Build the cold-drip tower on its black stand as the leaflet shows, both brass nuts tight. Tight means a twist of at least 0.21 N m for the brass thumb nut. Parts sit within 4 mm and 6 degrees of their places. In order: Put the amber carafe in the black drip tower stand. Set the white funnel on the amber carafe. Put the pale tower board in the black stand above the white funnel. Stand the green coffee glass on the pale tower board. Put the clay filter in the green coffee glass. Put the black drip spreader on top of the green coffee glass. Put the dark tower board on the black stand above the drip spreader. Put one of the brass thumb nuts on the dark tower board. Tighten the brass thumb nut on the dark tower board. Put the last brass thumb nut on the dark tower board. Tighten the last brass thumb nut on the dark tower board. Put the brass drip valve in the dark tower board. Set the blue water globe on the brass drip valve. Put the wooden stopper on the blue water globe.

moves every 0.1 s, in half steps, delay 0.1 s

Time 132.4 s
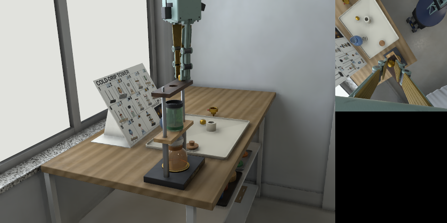C518 R513555524500600500531500405027e607403500

R498500501500532500500
hold
hold
hold
R501500502500502500517
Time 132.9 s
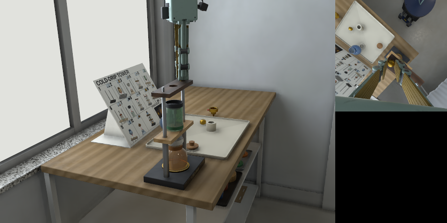C518 R513555524500600500514500401027e607403500

hold
hold
hold
hold
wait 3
R500478500
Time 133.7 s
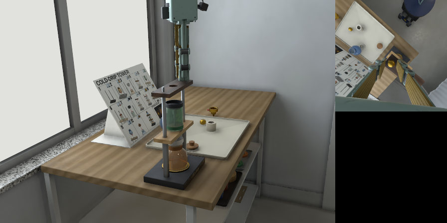C518 R513555524500600500513500401044e607403500

R500456500500496500500
R503432505500482500500
R505430516502470499500
R509444537502464499500
R515468554500466500500
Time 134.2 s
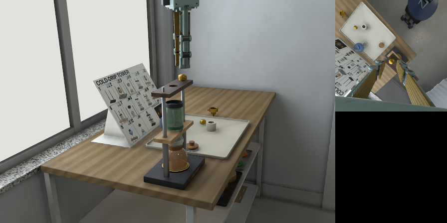C518 R514541526500600500528501404044e613396500

R518502571499464498500
R519524576499462498500
R519540575499460498500
R518548571500462500500
R519550568503462501500
